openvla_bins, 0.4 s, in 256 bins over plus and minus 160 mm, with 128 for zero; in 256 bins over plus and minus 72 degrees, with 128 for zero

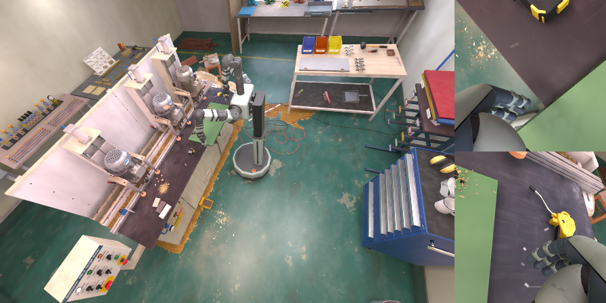R -35 -623 2132, 15 74 65, -44 -54 72, 68, tips 13 0 105, 17 80 106, 3 82 105, -10 83 102. L -224 -117 1823, 21 -30 93, 6 -94 -32, 81, tips 13 11 103, 18 -89 104, 4 -90 105, -11 -90 102. Base. Camera 1515, -15 -53 -83

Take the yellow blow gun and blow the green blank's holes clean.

107 101 150 139 84 78 223 128 119 127 128 133 127 128 127 128 128 128 128 114 125 121 149 121 113 255 128 128 128 128 128 128 128 128 128 128 128 128 128 128 128
